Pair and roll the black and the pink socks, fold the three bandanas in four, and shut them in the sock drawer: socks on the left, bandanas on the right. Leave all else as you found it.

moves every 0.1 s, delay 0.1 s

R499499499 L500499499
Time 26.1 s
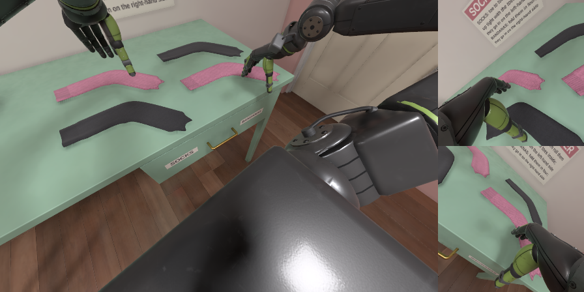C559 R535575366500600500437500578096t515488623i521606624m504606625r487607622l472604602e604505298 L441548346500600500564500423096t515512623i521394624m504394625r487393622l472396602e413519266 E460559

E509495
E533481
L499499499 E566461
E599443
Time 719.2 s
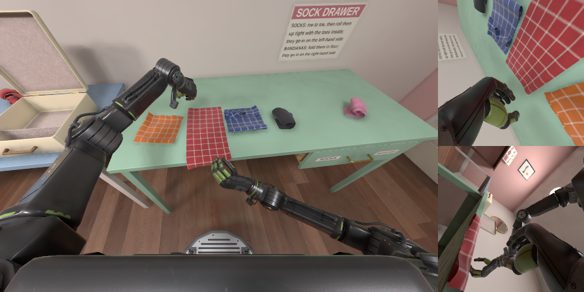C552 R503614325456483588416474453024t515528624i521566625m504566625r487567622l472568610e607606255 L460600407451570553413465466023t515473624i521434625m504434626r487434622l472431609e425566311 E500552

B500496538
B500498521
hold
hold
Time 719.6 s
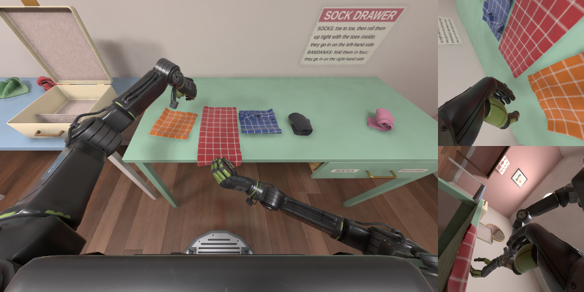C552 R503614325456483588416474453024t515528624i521566625m504566625r487567622l472568610e607606254 L460600407452570553413465466023t515473624i521434625m504434626r487434622l472431609e425566311 E500552

hold
hold
hold
R501499499499500501500l500501500 L499498496498500498500
R502499499498500501500t500499500i500501500m500501500r500501500 L499498491496499495500t500501500i500499500m500499499r500499500l500499500
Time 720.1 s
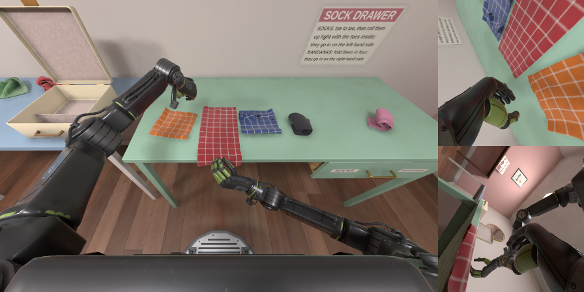C552 R503614325456483588416474453024t515528624i521566625m504566625r487567622l472568610e607606255 L460600407452570553413465466023t515473624i521434625m504434626r487434622l472431609e425566311 E500552

R504499498496500502500 L499498486494498491500
R506498498494500504500t500498500m500501500r500502500l500502500 L498498481492497488500i500498500m500498500r500498500l500498500
R507498498493500504500t500499500m500501500r500501500 L497497480491497486500t500501500l500499500
R507498498494500504500t500498500i500501500m500501500r500501500 L498497480490497486500t500502500l500499500
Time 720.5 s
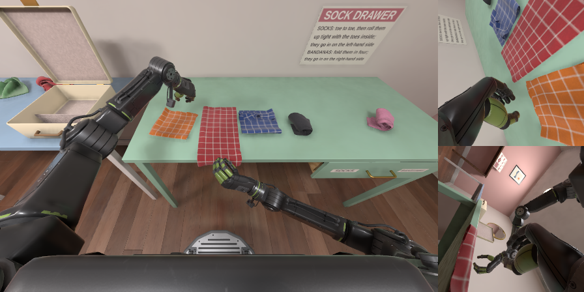C552 R505614324456487589417468454026t515527624i521567625m504567625r487568622l472569610e608605253 L460600401459580545410473466025t515473624i521433625m504433625r487433622l472430609e421567310 E500552

R507499498494500504500t500499500m500501500 L498498480490497486500m500499500r500499500l500499500
R507499498494500504500t500499500i500502500m500501500r500501500l500501500 L498498480490497487500i500499500m500498500r500499500
R507498498493500504500t500499500m500501500 L497498479490496487500l500499500
R507498498493500504500t500498500m500502500r500502500l500502500 L498498479490497486500t500501500i500498500r500499500l500498500
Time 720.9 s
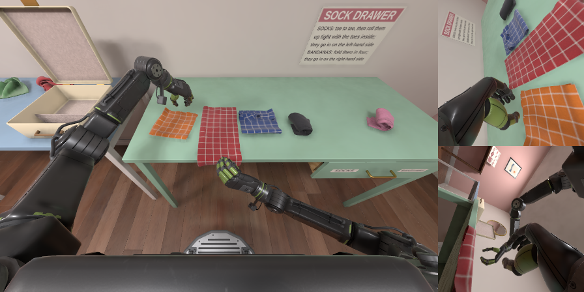C552 R508614324457492590419460457028t515525624i521568625m504568625r487569622l472571610e610604252 L460600394474591533407486465028t515475624i521432625m504432625r487431622l472429609e416569307 E500552

R507499498494501504500 L498499480490497486500r500499500
R506499498494501504500i500501500 L497499480490497487500t500502500m500499500r500498500
R506498498494500504500 L497499480490497487500
R507498498494500504500t500499500i500502500m500501500r500501500l500501500 L498498480491497486500i500499500m500498500l500499500
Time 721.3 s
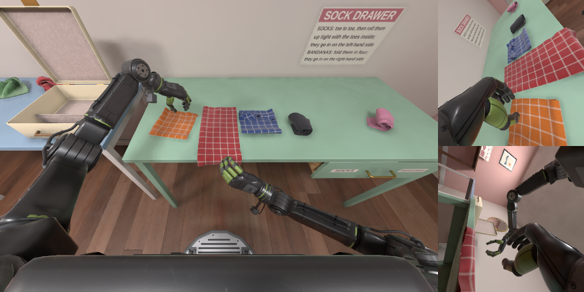C552 R512614323458500591422449463031t515524624i521570625m504570625r487571622l472572610e612603250 L459600383494599515408501461031t514476624i521430625m504430625r487430622l472427609e411573303 E500552

R508499498493500504500 L498499480491497486500r500499500
R507500498493500504500t500498500m500502500r500502500l500502500 L497500480490497487500t501502500i500498500r500499500l500498500
R507500498494500504500 L498501480490497487500
R507500499494500504500t500498500i500502500m500502500r500502500l500502500 L499502479491497486500t500503500i500498500m500498500r500498500l500498500
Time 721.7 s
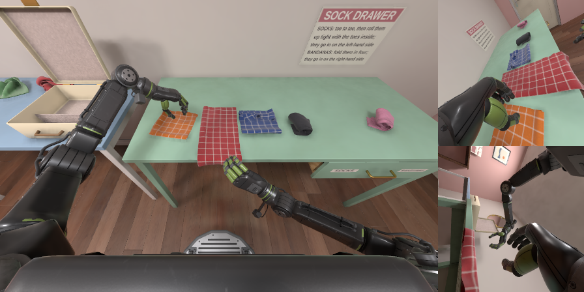C552 R515615323457506590425441469034t515523624i521571625m504571625r487572622l472573610e614601248 L459600374514599501411513456033t515477624i521429625m504428625r487428622l472426609e406577298 E500552

R508500499492500505500 L499505475498495488500
R509500499490500506500t500497500i500503500m500502500r500502500l500503500 L499506470505494490500t500502500i500498500m500497500r500497500l500497500e473521461
R511501499489500506500m500502500 L500508466510493491500
R511502500489501507500t501497500i500503500m500503500r500503500l501503500 L501509465512492491500t500503500i500497500m500498500r500497500l500497500
